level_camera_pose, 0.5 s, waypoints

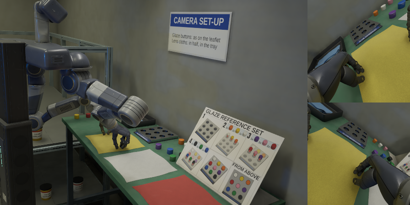R -131 611 1387, 0 100 9, 88 -4 47, 10, tips 15 26 125, 24 50 126, 7 51 126, -10 40 66, -21 39 60. L -226 611 1565, 8 100 -4, -88 5 -47, 8, tips 15 -25 125, 24 -46 124, 6 -50 126, -10 -40 66, -21 -39 59. Base. Camera 627, 2 26 97, 100 -6 0
R467653597500600509588496547010t500500500i500500500m500500500r500500500l500500500 L444653641508600496412505453008t500500500i500500500m500500500r500500500l500500500 B500500500

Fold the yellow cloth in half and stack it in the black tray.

R468653597500600509588496547000t506549475i492477488m497478486r500500497l501500497 L444654642508600496412505453000t506452476i491519489m498520486r500500495l501500497
